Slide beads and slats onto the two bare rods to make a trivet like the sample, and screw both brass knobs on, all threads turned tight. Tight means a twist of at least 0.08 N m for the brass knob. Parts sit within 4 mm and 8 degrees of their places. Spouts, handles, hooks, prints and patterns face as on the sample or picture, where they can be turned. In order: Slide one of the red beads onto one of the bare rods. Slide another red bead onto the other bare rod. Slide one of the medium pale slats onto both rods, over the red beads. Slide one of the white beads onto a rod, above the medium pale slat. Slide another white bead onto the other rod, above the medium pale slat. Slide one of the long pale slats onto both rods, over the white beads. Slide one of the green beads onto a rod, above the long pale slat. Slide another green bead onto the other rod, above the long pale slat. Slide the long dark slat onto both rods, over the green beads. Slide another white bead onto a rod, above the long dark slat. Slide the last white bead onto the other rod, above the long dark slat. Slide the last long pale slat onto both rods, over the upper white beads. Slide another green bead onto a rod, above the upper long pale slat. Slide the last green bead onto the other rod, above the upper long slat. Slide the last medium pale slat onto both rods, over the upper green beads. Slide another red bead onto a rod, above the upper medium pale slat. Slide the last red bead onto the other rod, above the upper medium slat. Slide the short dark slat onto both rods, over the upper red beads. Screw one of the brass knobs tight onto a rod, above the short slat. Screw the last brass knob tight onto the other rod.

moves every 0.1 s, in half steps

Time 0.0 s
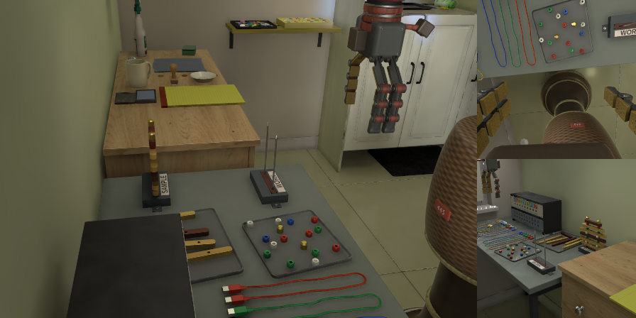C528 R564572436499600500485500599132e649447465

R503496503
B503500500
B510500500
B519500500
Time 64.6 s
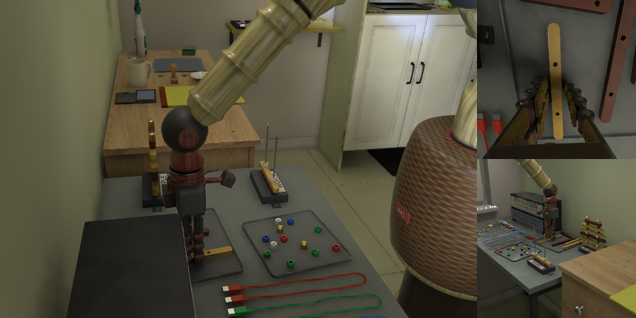C528 R482644421500600500468500595026e558504443

hold
R501496502500500500474
hold
hold
hold
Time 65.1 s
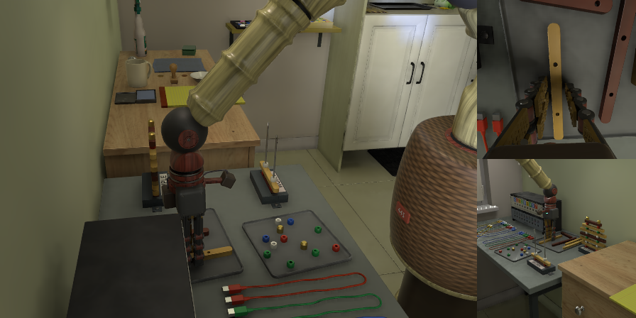C528 R482644421500600500468500595026e558504443

hold
hold
hold
hold
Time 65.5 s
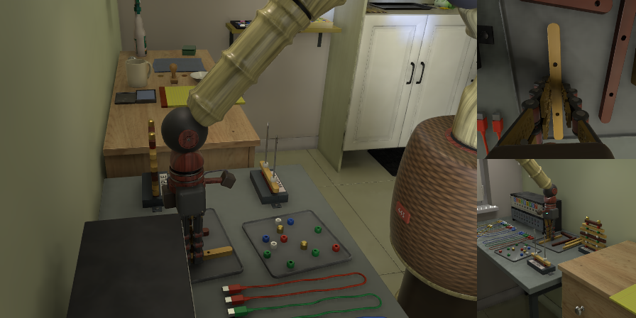C528 R482644421500600500468500595016e558504443

hold
hold
hold
hold
R501484502
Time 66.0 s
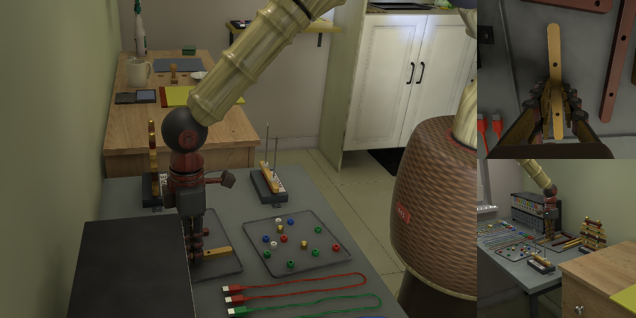C528 R482644421500600500468500595015e558504443

R503468503
R503440503498496501500
R506418508500492500500
R507404512500482500500
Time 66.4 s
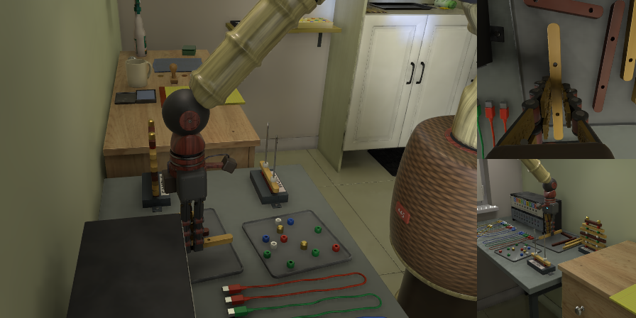C528 R483633421500600500465500594015e562497445

R511404520502472499500
R514412527502464499500
R519418533499462498500
R523426541499462498500
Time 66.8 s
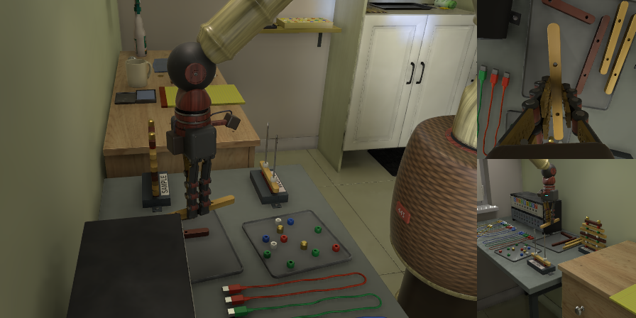C528 R485615426499600500444500583015e569484449

R528430550502462499500
R531438557502462499500
R534446560500464500500
R539456567499464498500
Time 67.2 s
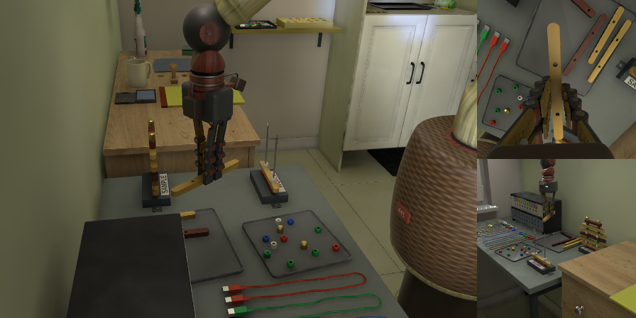C528 R491602438499600500423500564015e577473456

R541462570500462497500
R541470572502462499500
R539476574502462499500
R542480574500462500500
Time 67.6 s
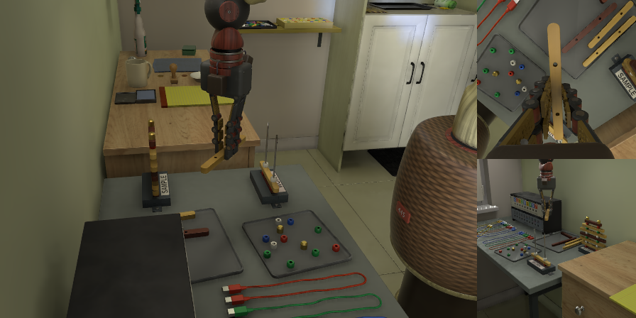C528 R499596451500600500410500544015e586466463

R543484576500462500500
R545486577502464499500
R543488576502464499500
R542488574502462499500
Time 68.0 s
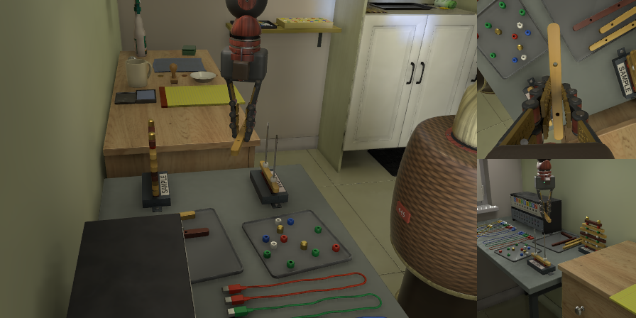C528 R509593468500600500401500514015e593461470

R543488576502462499500
R545486577500462500500
R545488577500464500500
R545494577502474499500
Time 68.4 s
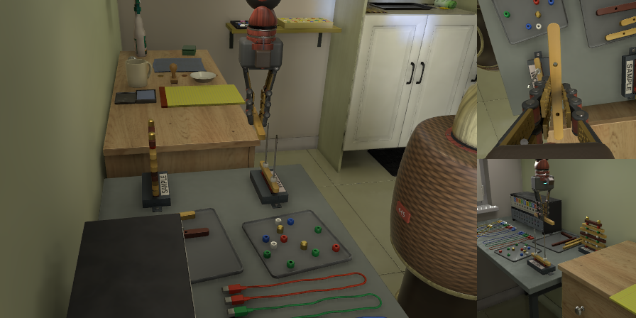C528 R518591485499600499401499487015e600457476

R542504571502484499500
R528514547502492499500
R512518521
R504512505
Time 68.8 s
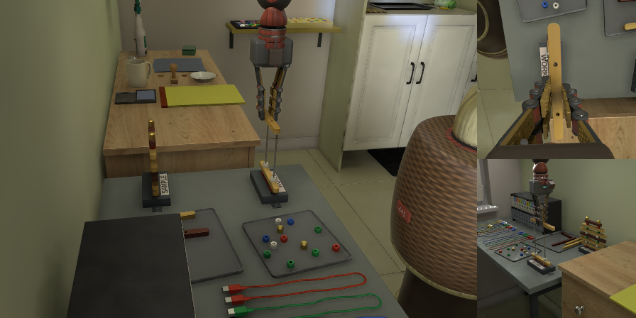C528 R523594496500600500402500479015e602457480

hold
R503496497
hold
hold
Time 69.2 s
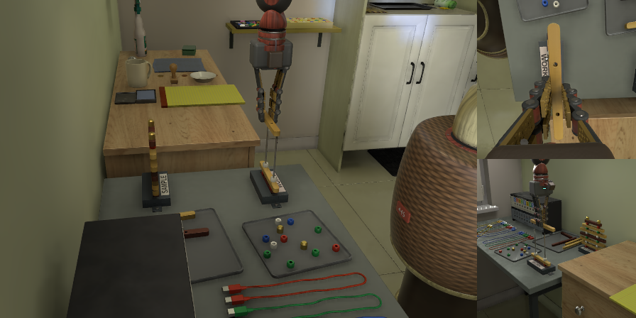C528 R524595496500600500402500479015e602457480

hold
R500498497
R502498496
hold
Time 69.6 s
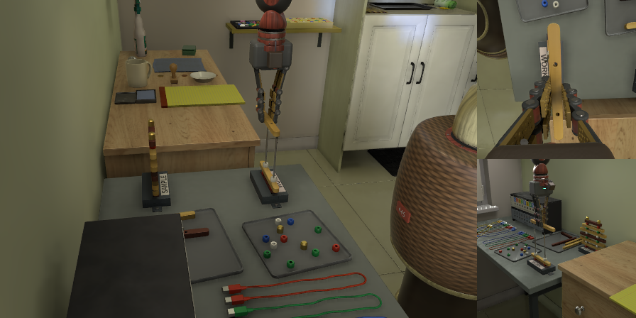C528 R523595495500600500402500479015e601458480

hold
hold
R513500503
R521504504
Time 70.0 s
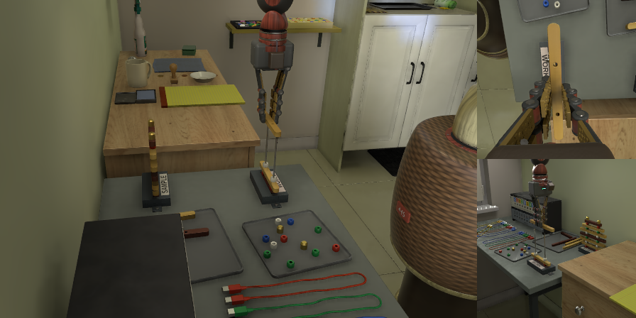C528 R524595495500600500402500479015e602457480

R523510502
R517514502
R508516501
R503516500
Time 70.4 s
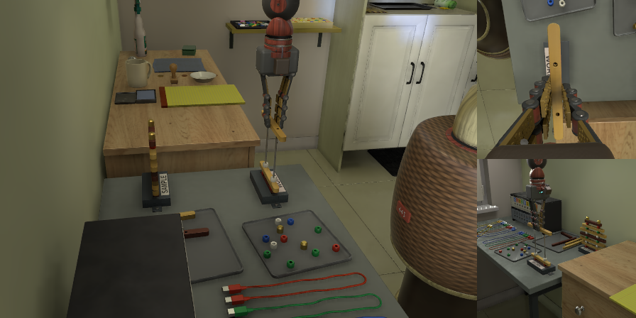C528 R527599496500600500402500479015e602458480

R503518500
R503524500
R503542500
R504562499
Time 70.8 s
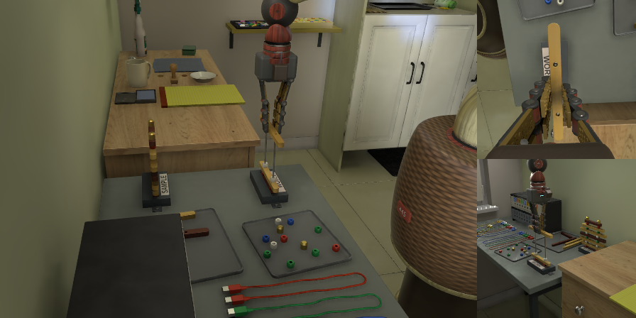C528 R527603496499600500402499479016e599460481

R508600501
R506618501
R498584501500500503500
R507560499
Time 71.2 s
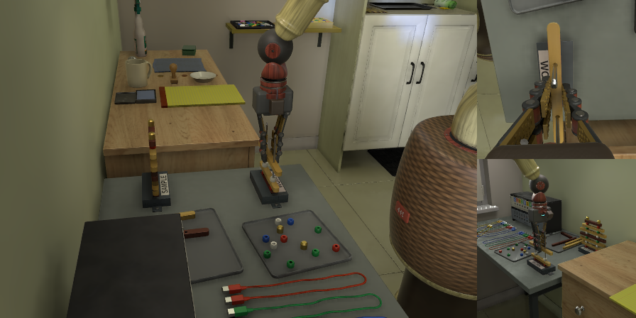C528 R527623496501600500402501479015e588470483

R507536499
R504520499501500502511
R502508499
hold
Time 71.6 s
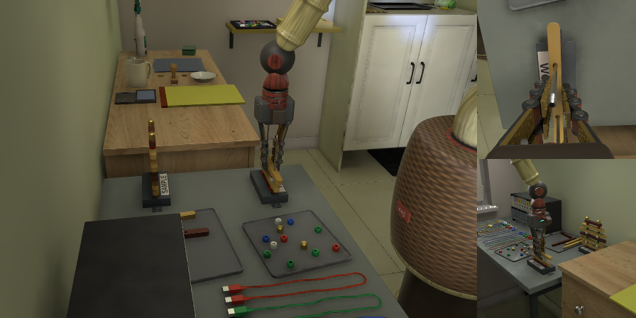C528 R527629496500600500402500479015e585473484

hold
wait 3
R502498499
hold
hold
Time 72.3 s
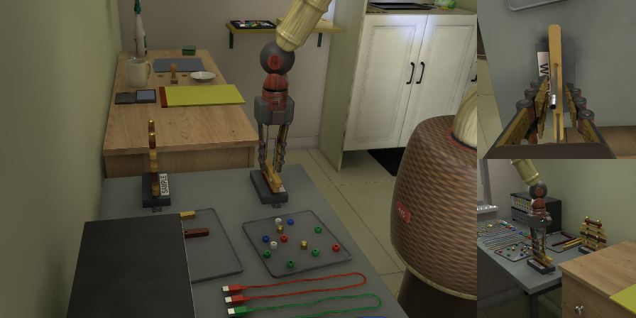C528 R527629496500600500402500479026e585473484

hold
R503484500
R503468500
R500442500
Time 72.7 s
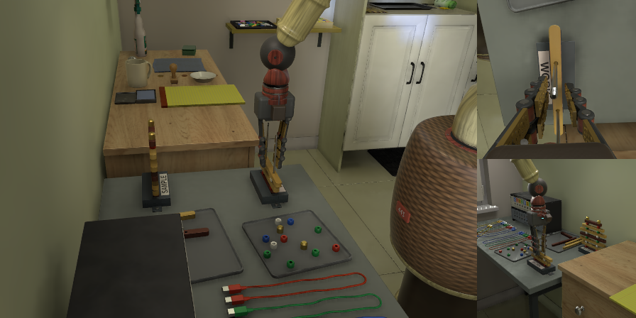C528 R527625496500600500402500479026e586471484

R502418499
R502398499
R503390497
R505390493
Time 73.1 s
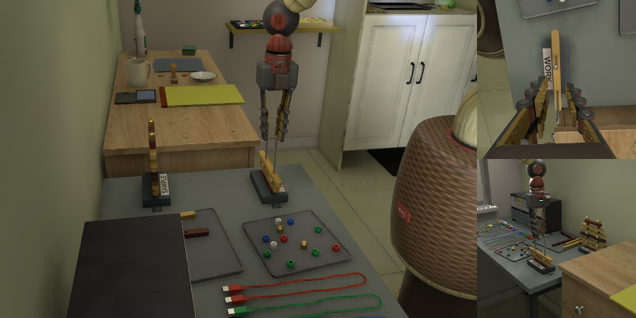C528 R528604496499600500402499479026e598461481

R512398483499504498500
R526422453499510498500
R542450425499518498500
R554476407500522500500
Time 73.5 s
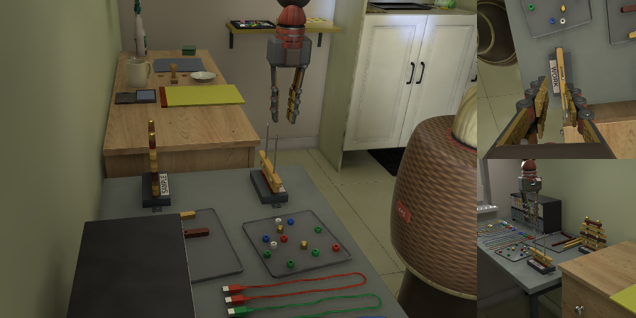C528 R532591487499600500401499486026e611453476

R557494402500524500500
R555512403499524498500
R554528407499524498500
R550546416499524498500
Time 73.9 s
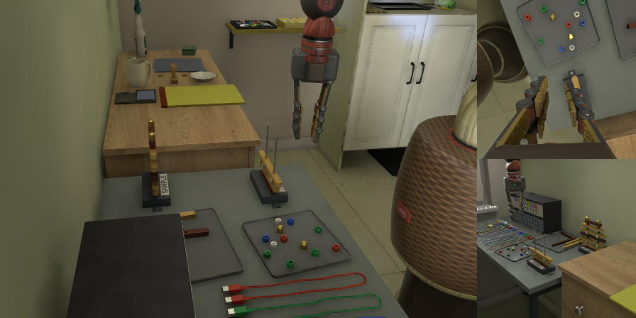C528 R545594464499600501400499506026e619451469

R546562424499524498500
R538578436497524500500
R531592449497524500500
R523600465497524500500
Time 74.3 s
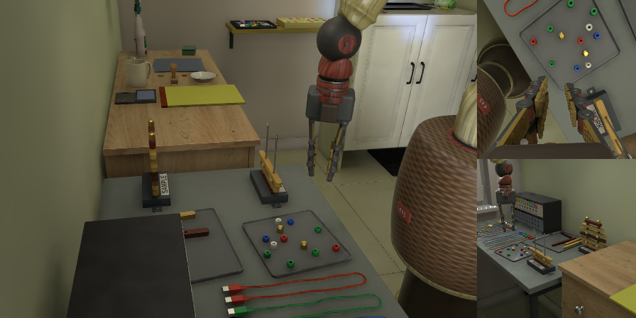C528 R552611451500600501403500523026e612456463

R517602476497524500500
R513598487498520501500
R508588494498512501500
R506564498498506501500
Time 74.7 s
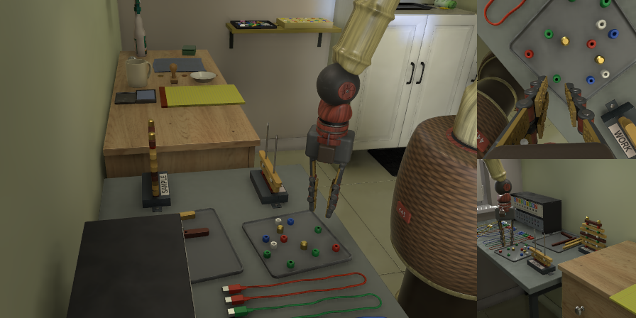C528 R554631448501600501406500535026e598466458

R504540502
R503516503
hold
hold
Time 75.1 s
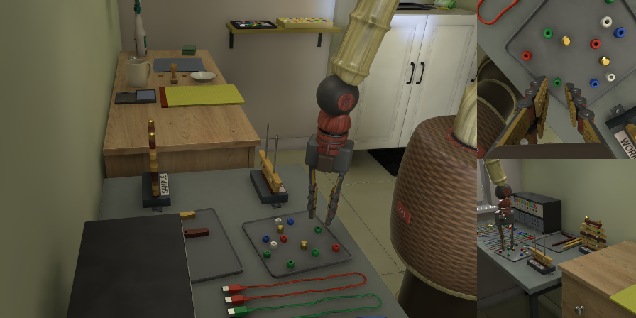C528 R554635449500600500406500535026e594470458

hold
hold
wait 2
R501498504
hold
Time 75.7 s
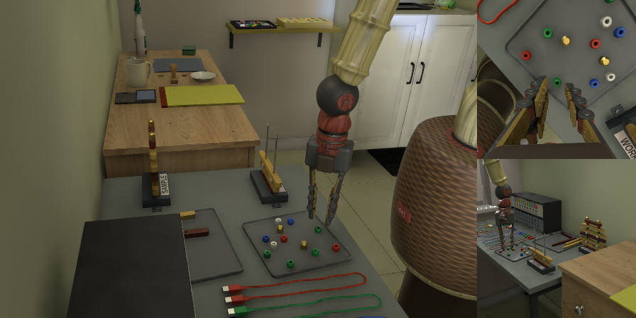C528 R554635449500600500406500535026e594470458

hold
hold
R501504502
R501512502
R501522502
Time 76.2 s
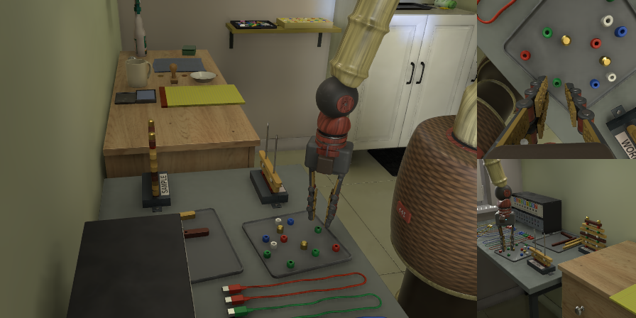C528 R554637449500600500406500535026e593471458

R500528503
R500524503
R501516502
hold
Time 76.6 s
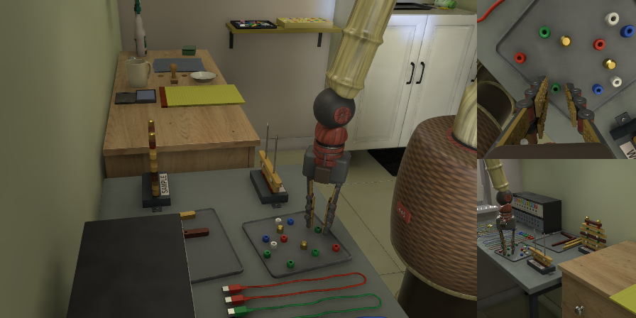C528 R553642449500600500406500535026e589475457

R504500502
hold
R503498503500500500474
hold
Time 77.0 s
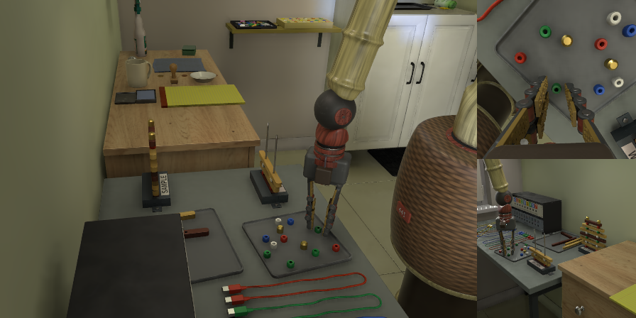C528 R554642449500600500406500535026e589475457

hold
hold
hold
hold
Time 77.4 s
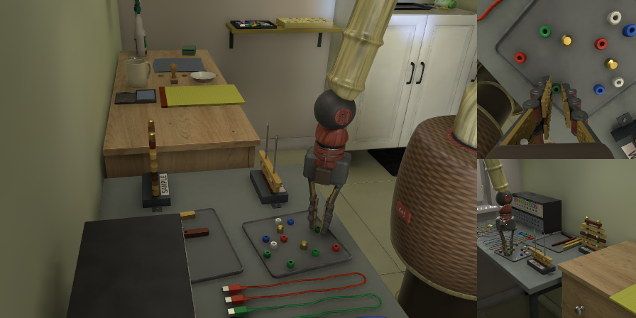C528 R554642449500600500406500535014e589475457

hold
hold
hold
hold
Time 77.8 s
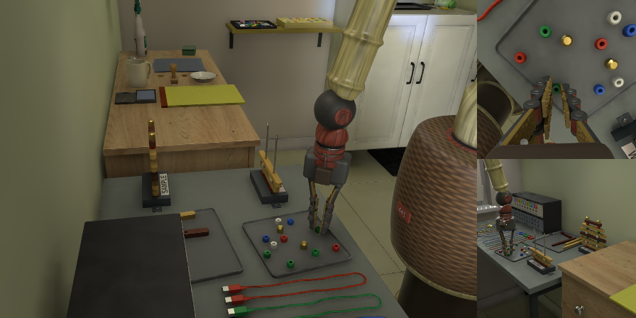C528 R554642449500600500406500535013e589475457

R501484502
R501466502
R500438503498506501500
R498418507500512500500
